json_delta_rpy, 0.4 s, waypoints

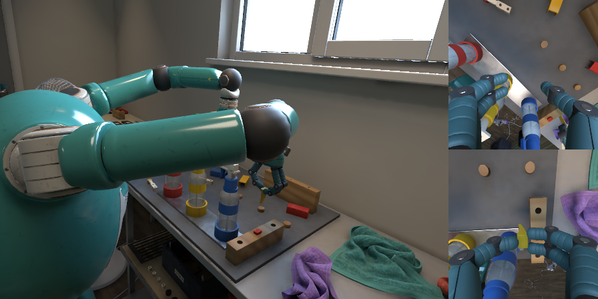R 527 -132 161, 0 0 -100, 26 -97 0, 10, tips 0 -15 128, 12 13 130, -12 13 130. L 492 79 227, 1 2 -100, 86 -50 0, 49, tips 0 35 145, 12 -31 147, -12 -30 147. Base. Camera 85 -706 510, 44 85 -31, 90 -43 8

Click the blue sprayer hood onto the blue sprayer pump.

{"right": {"position": {"x": -54.1, "y": 74.8, "z": 76.4}, "rotation": {"roll": -0.1, "pitch": 0.3, "yaw": 0.0}, "grip": 0.00, "thumb": {"thumb_x": 0.0, "thumb_y": 2.7, "thumb_z": -1.2}, "index": {"index_x": 0.0, "index_y": -2.7, "index_z": -1.1}, "middle": {"middle_x": 0.0, "middle_y": -2.4, "middle_z": -0.8}}, "left": {"position": {"x": 39.6, "y": 90.2, "z": -50.1}, "rotation": {"roll": -0.4, "pitch": 0.5, "yaw": 29.3}, "grip": 0.33, "thumb": {"thumb_x": 0.0, "thumb_y": -3.8, "thumb_z": -0.2}, "index": {"index_x": 0.0, "index_y": 3.3, "index_z": -0.5}, "middle": {"middle_x": 0.0, "middle_y": 2.0, "middle_z": 0.4}}, "base": {"forward": -0.1, "left": 0.0, "turn_left": 0.0}}
